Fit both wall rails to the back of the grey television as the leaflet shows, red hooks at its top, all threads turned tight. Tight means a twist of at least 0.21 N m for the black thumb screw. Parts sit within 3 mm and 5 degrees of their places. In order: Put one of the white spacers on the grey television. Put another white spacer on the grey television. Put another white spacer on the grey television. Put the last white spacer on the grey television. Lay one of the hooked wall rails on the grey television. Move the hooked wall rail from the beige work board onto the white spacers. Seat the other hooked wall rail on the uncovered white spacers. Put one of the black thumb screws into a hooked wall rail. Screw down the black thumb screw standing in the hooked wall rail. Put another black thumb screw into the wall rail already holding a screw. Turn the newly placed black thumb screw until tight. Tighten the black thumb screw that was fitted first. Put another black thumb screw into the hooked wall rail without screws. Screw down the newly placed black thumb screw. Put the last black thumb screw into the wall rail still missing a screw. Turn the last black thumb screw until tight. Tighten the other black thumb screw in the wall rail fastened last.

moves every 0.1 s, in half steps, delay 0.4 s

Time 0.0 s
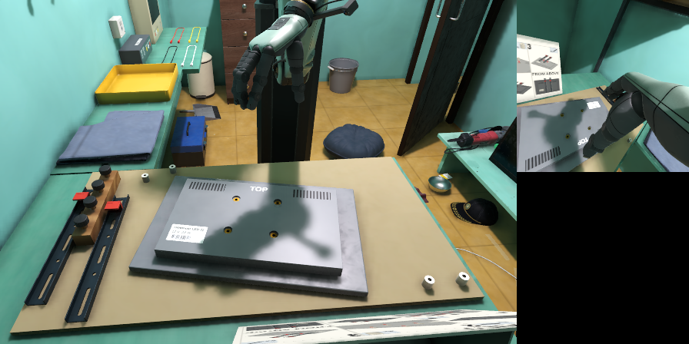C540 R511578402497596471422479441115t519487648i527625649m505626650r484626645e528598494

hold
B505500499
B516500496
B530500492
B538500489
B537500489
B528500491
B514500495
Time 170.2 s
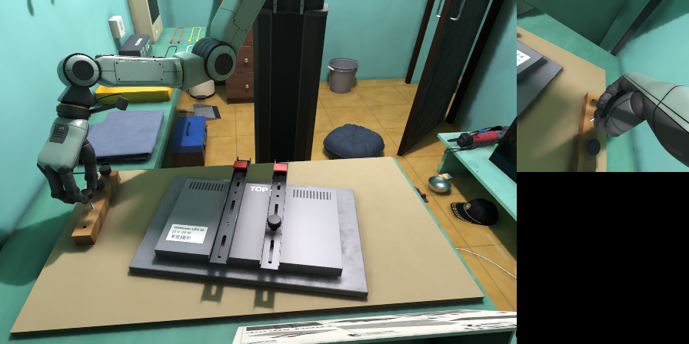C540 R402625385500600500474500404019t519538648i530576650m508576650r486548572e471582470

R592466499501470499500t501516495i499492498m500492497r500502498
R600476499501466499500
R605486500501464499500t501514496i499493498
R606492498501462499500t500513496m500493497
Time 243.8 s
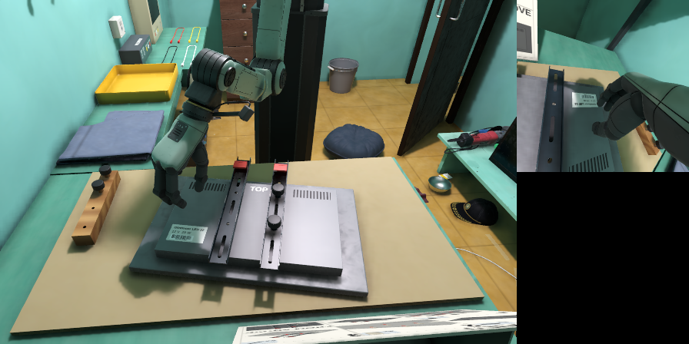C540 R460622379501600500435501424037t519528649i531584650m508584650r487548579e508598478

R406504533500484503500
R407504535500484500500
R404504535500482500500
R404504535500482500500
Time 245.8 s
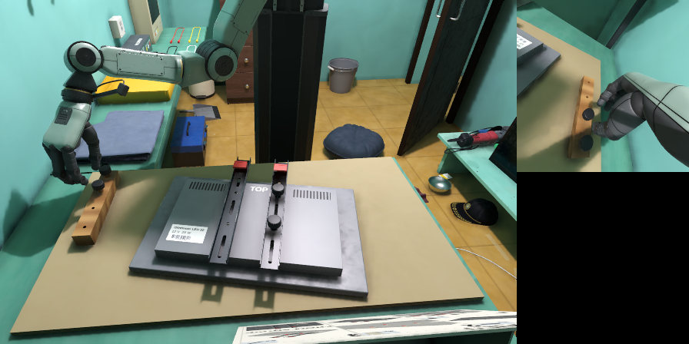C540 R398626402500600500470500405037t519528649i531584650m508584650r487548579e472586478

R500518500t501505500i500496500m500495500
R500512500t500505500i500492500
Rt500505500i500496500m500495500
Rt500504500i500496500m500495500
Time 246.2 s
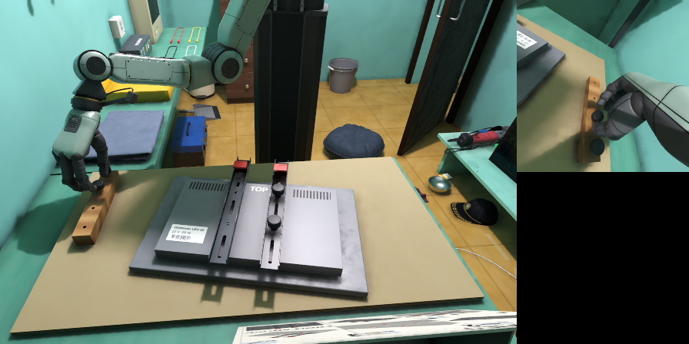C540 R401630400500600500469500405037t519528649i531584650m508584650r487548579e475588479

Rt500504500i500497500m500495500
Ri499499500m500499500
Rt501512497i499495499m500495498r500501498
R500496500t502521493i498491497m499491496r500500496
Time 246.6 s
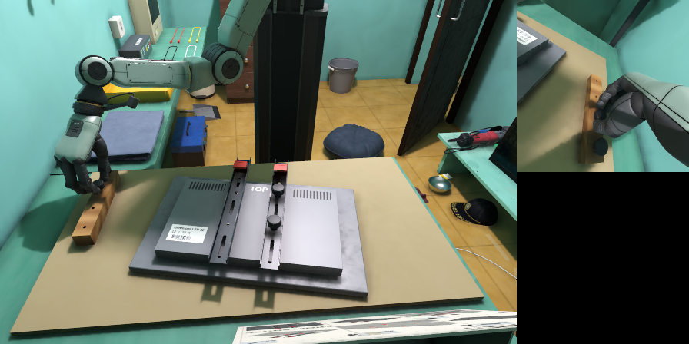C540 R401632400500600500469500405025t520534649i531578650m508578650r487548579e476588479

R500490500
R500478500t501518494i499490497m499490496r500500497
R500468500t501516495r500500497
R501458501r500500497
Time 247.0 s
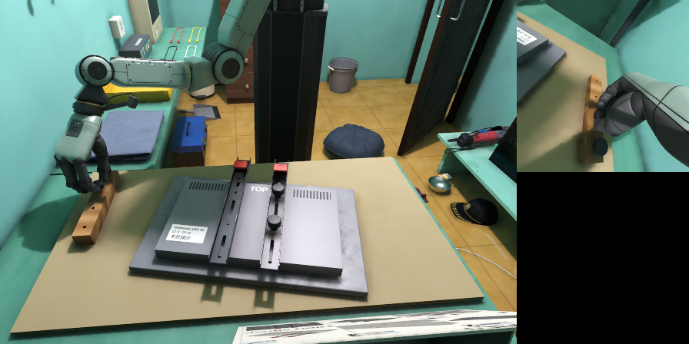C540 R401632400500600500469500405019t520537649i531576650m508576650r487549578e476588479

R503450500t501515496m500492497r500501497
R514444494501494499500t501514496i498492498r500501497
R528444487501488499500t501513496r500501497
R547448478500480500500t501512497i499493498m500494498r500501497
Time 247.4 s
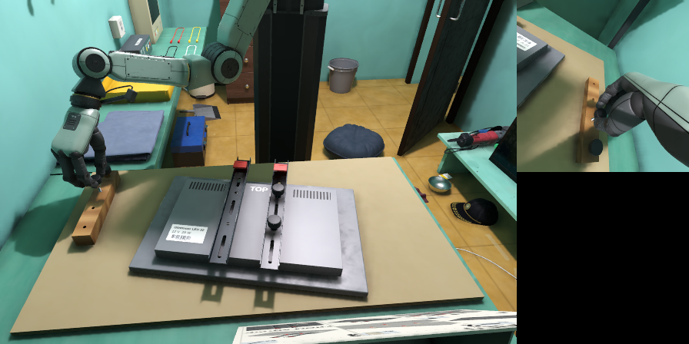C540 R401627400500600500469500405017t520539648i531575650m507575649r487548574e475588479

R566456471500472500500t501511497
R579468466500466500500i499494498r500501498
R586478461501462499500t501510497m500495498r500502499
R591488458501460499500
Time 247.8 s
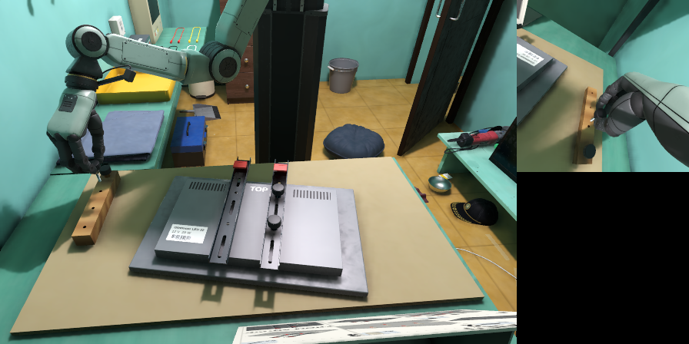C540 R406615398500600500476500403018t520538648i531575650m508575649r487550570e474587477

R593494460500462497500
R594498461500462497500
R593498460499460499500
R591500458500460500500t501512497m500494498
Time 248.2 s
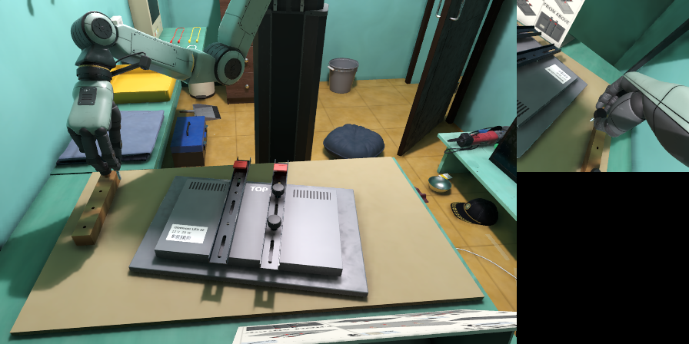C540 R424608391499600500502500400018t519537648i531575650m508575649r487552567e477586473

R593502460501460499500
R593504460500462497500
R590506460500462497500
R590512460499462499500
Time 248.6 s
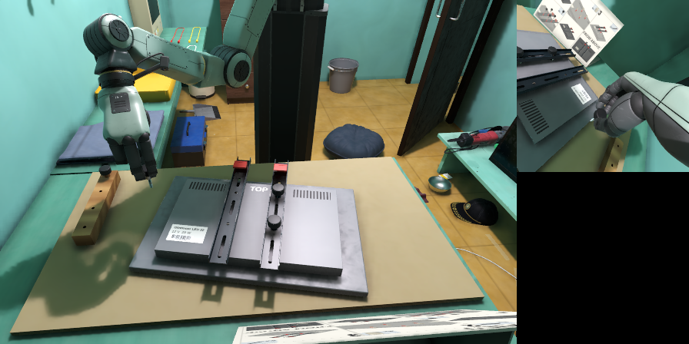C540 R444607382499600500531500405018t519537648i531575650m508575649r487552568e482587468

R589518461499462499500
R579524466500466500500
R568524469500472500500
R550520477500480497500
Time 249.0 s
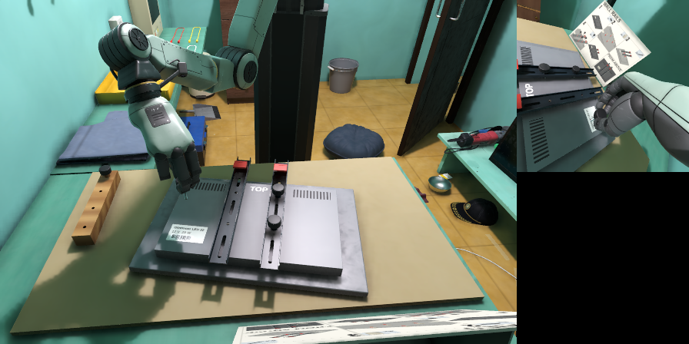C540 R465609373500600500558500419018t519537648i531575650m508575650r487552568e486585461

R530512487500486497500
R514506496t500511497m500495498
hold
R500500500
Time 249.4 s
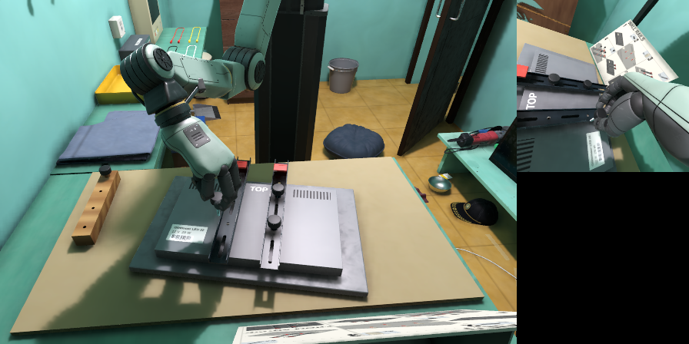C540 R482614366499600500576501435018t519537648i531575650m508575650r487552568e492583455

hold
hold
R499504501
R499510501499500499500
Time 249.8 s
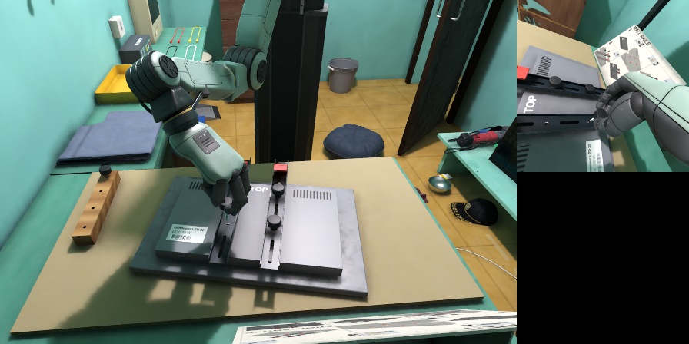C540 R484615365500600500579500439018t519537648i531575650m508575650r487552568e493582453

R500514503
R500514503499500499500
R499510501
R499506499
R499506499
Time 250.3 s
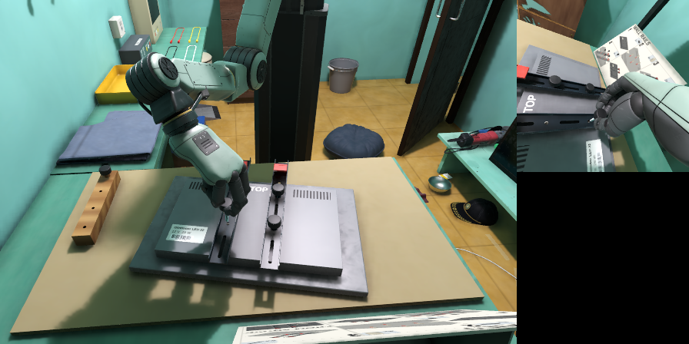C540 R484616365501600500579499438018t519538648i531575650m508575650r487552568e493583454

R499506499
R500506500
R500504500
hold
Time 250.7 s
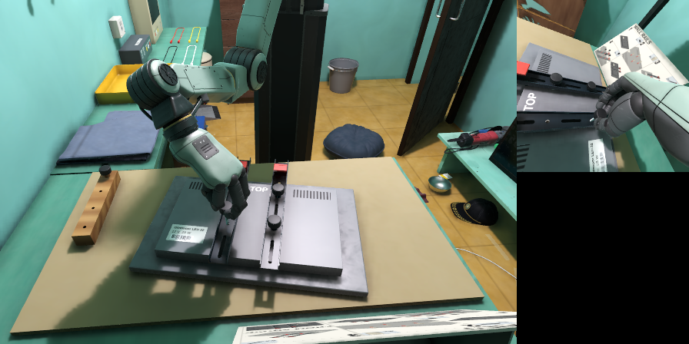C540 R484618365501600499579498438018t519538648i531575650m508575650r487552568e493583455

hold
R500506500
R500510500
R500514500t502511497
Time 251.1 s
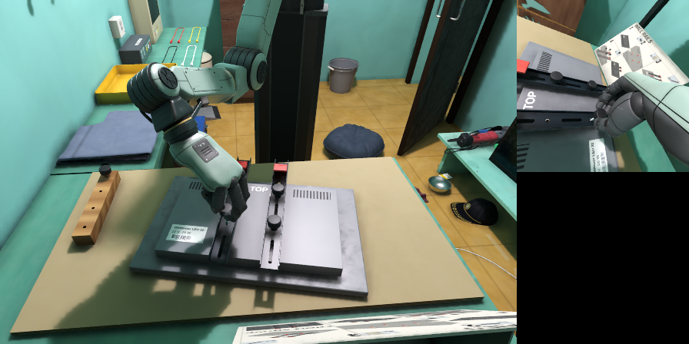C540 R484620365501600499579499438018t519538648i531575650m508575650r487552568e493583455

R500514500
R501514501
R501510499500500503500
R501508499
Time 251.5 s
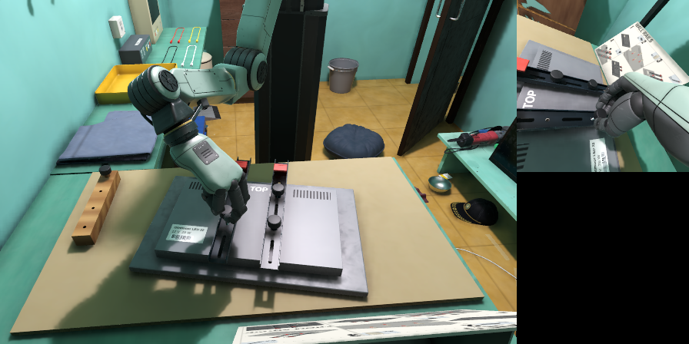C540 R484621365501600499579498438018t519537648i531575650m508575650r487552568e493584455

hold
hold
hold
hold
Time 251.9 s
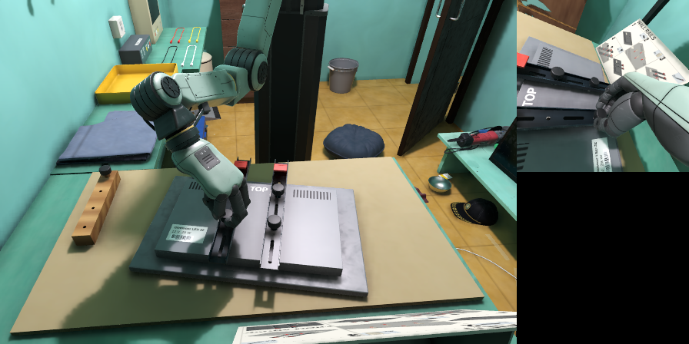C540 R484624365500600499579499438018t519537648i531575650m508575650r487552568e494584456

R501500499500516500500
R501498499500534500500
R501498499500554500500
R501500499500570500500
R500500500500576500500
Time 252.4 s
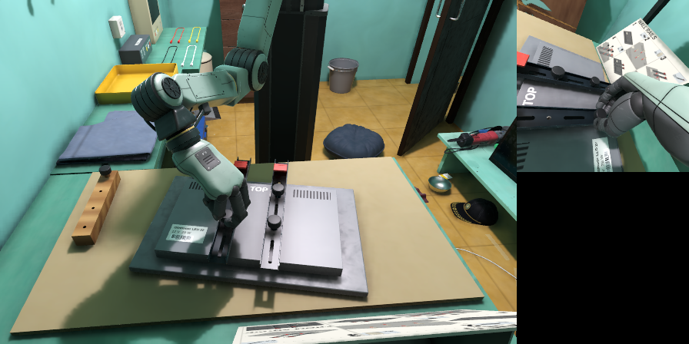C540 R484624365500600499578500437018t520537648i531574649m508574649r487552568e494584456

R501500499500574500500
R501500499499572501500
R501498499499572501500
R501498499500570500500t501513497
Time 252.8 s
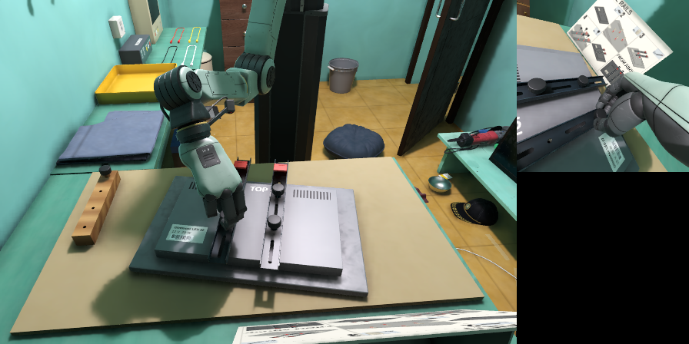C540 R484624365500600500543500410018t520537648i531574649m508574649r487552568e499590464

R501500499501568501500
R501500499500568503500
R500500500499570501500
R500500500500572500500t502512497
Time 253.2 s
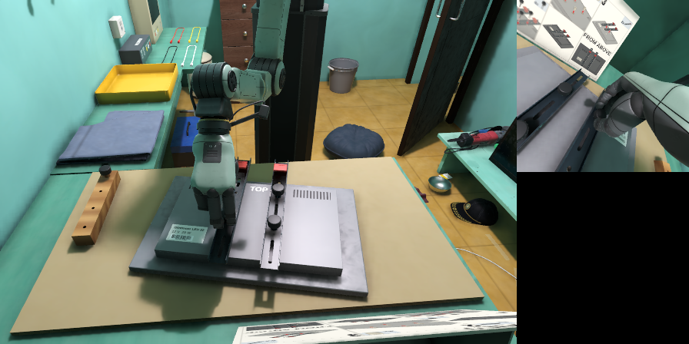C540 R484624365501600500490500401018t519537648i531574649m508574649r487552568e507596472

R500500497501570501500t502510497m500496499
R500500497501572501500i499496499
R500500500501576501500
R501500499501578501500t503511497
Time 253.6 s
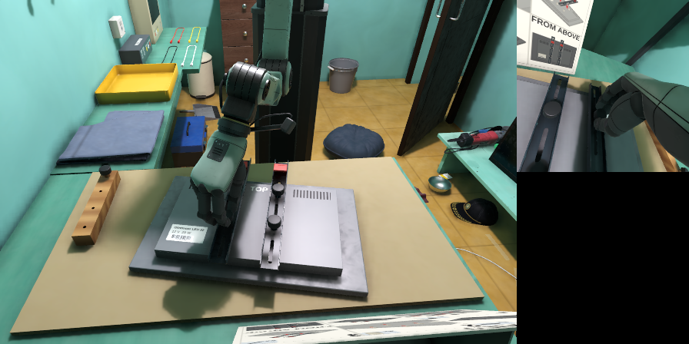C540 R485624365501600499441500419018t518537649i531574649m508575649r487552568e513597473

R501500499503582500500i499495499
R501500499501584499500
R500500500501564501500t501506499i499497499m500498499
R500498500503522500500t500501500i500499500m500499500
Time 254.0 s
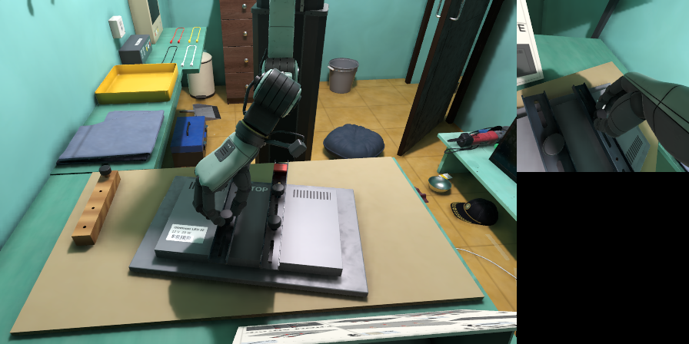C540 R485624365500600499407500464018t519537648i531574649m508575650r487552568e517593464

R500500500501480499500t500499500i500501500m500501500
R500500500501444499500
R500500500500424500500t500499500i500501500m500501500
R499500501500422500500t500499500i500501500m500501500
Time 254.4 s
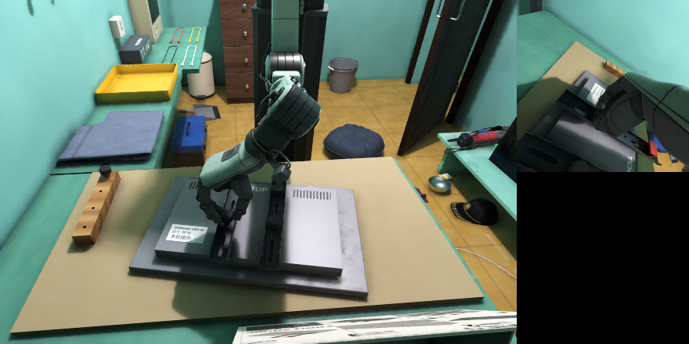C540 R485624365499600499401499514019t519537648i531574650m508575650r487552568e518585450

R499500501500424500500t500496500i500504500m500504500
R499502501499424499500
R500502503499426499500t500498500r500499503
R499500501499430499500i500501500r500498506
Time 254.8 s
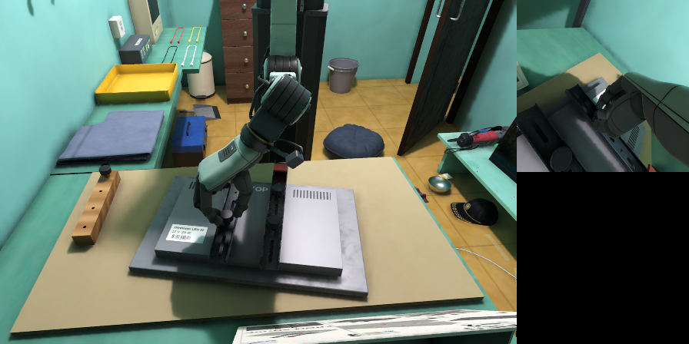C540 R485624365500600500404500471022t519535649i531576650m508577650r487552568e518590458

R500500500499432499500t501500500i500501500r500499506
R500500500499432499500r500499506
R499500501500432500500r500499505
R499500501500432500500r500498505
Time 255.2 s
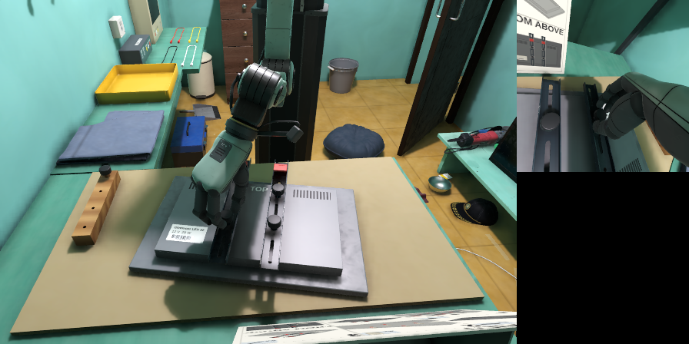C540 R485624365500600501435500424029t519532649i531580650m508580650r487551569e514596470

R499502499499432499500
R499502499500432497500
R497500500501432499500t500502500i500498500m500497500
R499500499501430499500t500505500i500495500m500495500
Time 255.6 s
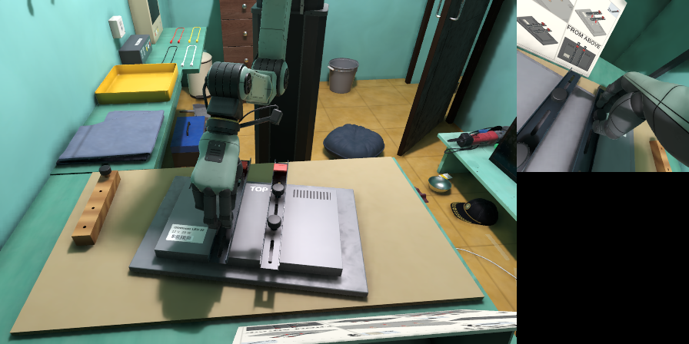C540 R484624365499600500482500402030t519532649i531580650m508580650r487549577e510596473

R500500500501426499500m501495500
R499498501500438497500t500501500i500496500
R500498500500460497500t500506498i499498499m500498498r500500499
R500500500501488499500t501514496i499495498m499495497r500500497
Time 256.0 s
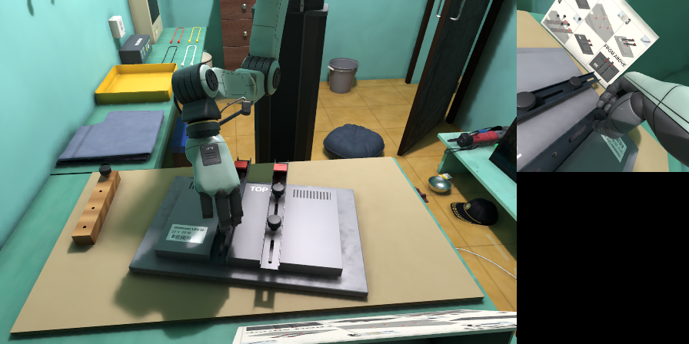C540 R484624365499600500534500406027t519533649i531579650m508579650r487548579e503593468

R501500501501518499500t502520494i499492497m499493497r500500496
R501498501500542500500t502521493i499490497m500492497r500500496
R503500500501562501500t503522493m500492497r500500497
R503500500500572500500t503522493i498489497m500490497r500500497
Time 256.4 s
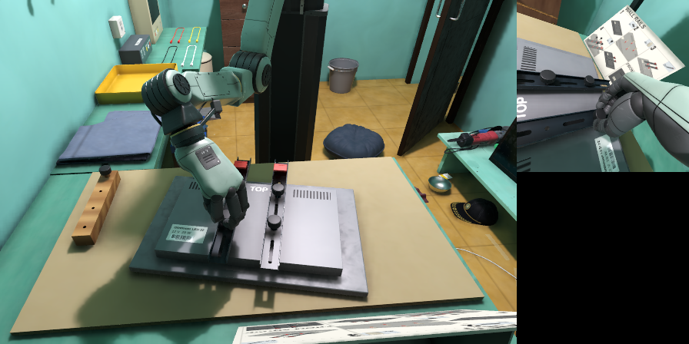C540 R484624365500600499567499426020t520535648i530575650m508575649r487548579e496588460

R503500500500574500500t503521493m499491497r500501497
R503500500500572500500t503520494i498490497r500501497
R503500500500570500500t503518495i498491497m500493497r500501497
R501500499500570500500t503516496i499492498m500494498r500501497
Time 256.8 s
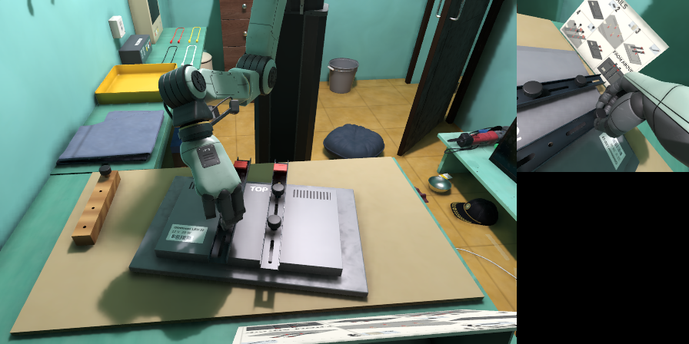C540 R484625365500600500537500407018t519537648i531575649m508574649r487548574e500591465

R501500499501570501500t503515496i499493498m500495498
R503500500500570503500t503514496i499494498r500501498
R501500499499570501500t503512496m500496498r500502499
R501500499500570500500t503511497i499495498m500496499
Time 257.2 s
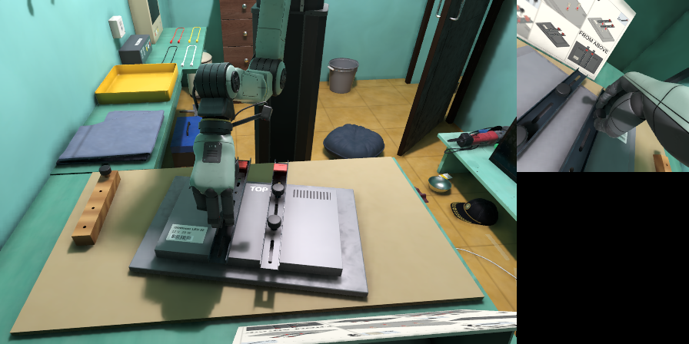C540 R484624365501600500484500401018t518537648i531574650m508573649r487550570e508596473

R503500497501572501500
R503500497501576501500t503514496i499493498m500495498
R503500497500578500500t503515496
R503500497500580500500i498493498
